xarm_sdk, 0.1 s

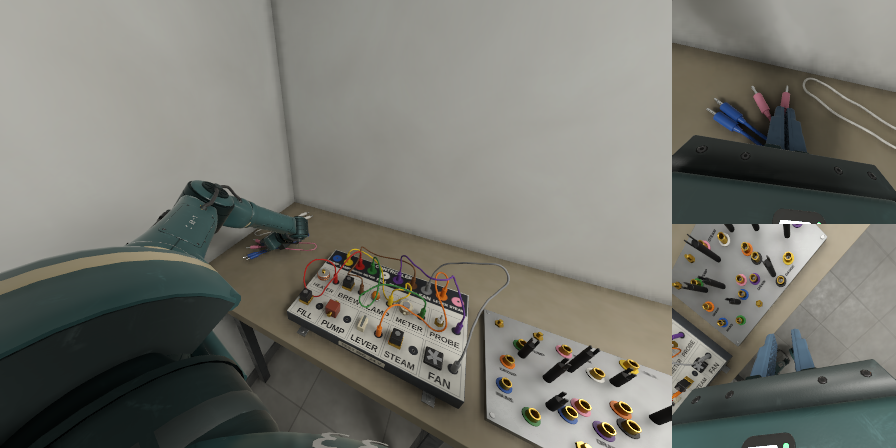R 349 -229 187, 24 -10 -97, -40 -92 -1, 22. L 421 676 16, -15 80 -58, 98 18 0, 2. Base. Head 40 34. Camera 97 57 539, 63 53 -56, 64 -76 0
right.set_servo_cartesian([349.4, -228.7, 186.7, -179.7, -15.0, -23.6])
right.set_gripper_position(168)
left.set_servo_cartesian([421.3, 675.5, 16.4, -179.8, -54.5, 100.4])
left.set_gripper_position(19)
base.move(0.0, 0.0, 0.0)
head.move(40.1, 34.4)

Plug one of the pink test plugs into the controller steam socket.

right.set_servo_cartesian([349.7, -228.7, 186.5, -179.7, -15.0, -23.6])
left.set_servo_cartesian([421.2, 675.5, 28.5, -180.0, -54.4, 100.5])
left.set_gripper_position(0)
base.move(0.0, 0.1, 0.0)
